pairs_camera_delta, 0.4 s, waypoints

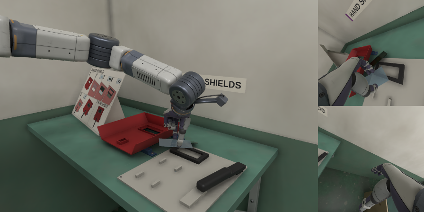R 233 -40 179, 1 96 27, 89 -13 43, 96, tips 15 -12 123, 21 106 124, 4 106 125, -13 107 122, -28 104 102. L 65 110 685, -9 95 31, 4 32 -95, 35, tips 14 -22 124, 24 -71 126, 7 -73 126, -10 -41 57, -22 -41 52. Base. Camera 363, -1 -96 -27

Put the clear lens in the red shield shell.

R: position x=+0 y=+0 z=+0 | L: position x=-34 y=-37 z=+69 rotation rx=-1.9 ry=+15.1 rz=+7.2 grip=-14 thumb thumb_x=+2 thumb_y=-11 thumb_z=-2 index index_x=+0 index_y=+4 index_z=-1 middle middle_x=+0 middle_y=+7 middle_z=-2 ring ring_x=+0 ring_y=+0 ring_z=+0 little little_x=+0 little_y=-1 little_z=-1 | base forward=-1 left=+0 turn_left=+0.0
